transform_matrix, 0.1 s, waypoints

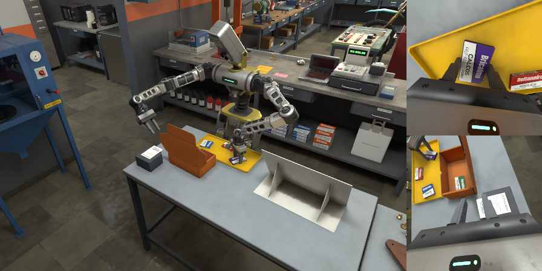R 598 -192 1002, -1 70 -72, 100 2 0, 34. L 328 225 818, 0 0 -100, -45 -89 0, 57. Base. Camera 1460 919 1883, -63 -54 -56, -64 77 -3
right matrix: -0.013 1.000 -0.010 0.598 0.719 0.016 0.695 -0.192 0.695 0.002 -0.719 1.002; gripper: 0.034
left matrix: 0.891 -0.453 -0.004 0.328 -0.453 -0.891 0.003 0.225 -0.005 -0.001 -1.000 0.818; gripper: 0.057
base: 0.000 0.000 0.000

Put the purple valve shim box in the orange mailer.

right matrix: -0.013 1.000 -0.010 0.599 0.719 0.016 0.695 -0.193 0.695 0.002 -0.719 1.003
left matrix: 0.887 -0.463 -0.004 0.328 -0.463 -0.887 0.001 0.225 -0.004 0.001 -1.000 0.818; gripper: 0.054
